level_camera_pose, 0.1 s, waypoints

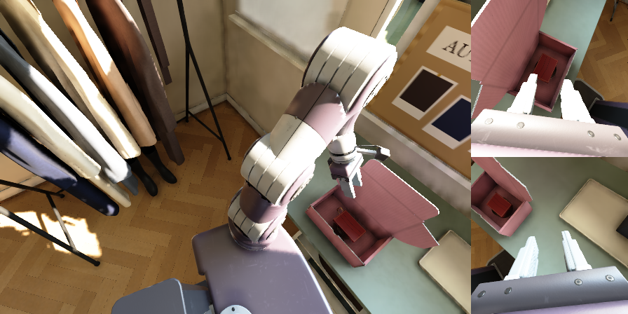R 607 570 -49, 8 80 60, 99 1 -16, 40. L 357 571 263, 45 80 -39, -66 0 -76, 40. Base. Head 70 57. Camera 1636, 0 84 55, 100 0 0
R652642238508580560599501484040 L589643316545580461434500424040 B500500500 E500500

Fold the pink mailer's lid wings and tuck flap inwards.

R652642238509580559599501484040 B507518586 E499500
